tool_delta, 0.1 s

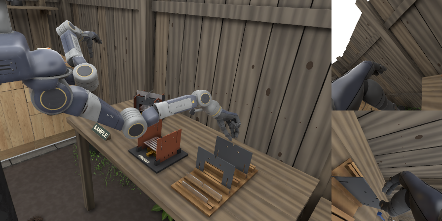R 328 510 866, 43 80 -43, 72 -2 69, 20, tips 15 29 124, 23 64 125, 6 64 125, -10 40 66, -22 39 60. L -381 246 1303, 15 84 52, -23 54 -81, 96, tips 15 12 123, 21 -106 124, 4 -106 125, -13 -107 122, -28 -104 102. Base. Camera 695, 3 42 91, 100 -6 0

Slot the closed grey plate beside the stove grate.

R501500502500500500499t500500500i500500500m500500500r500500500l500500500 L500500500 B500500500
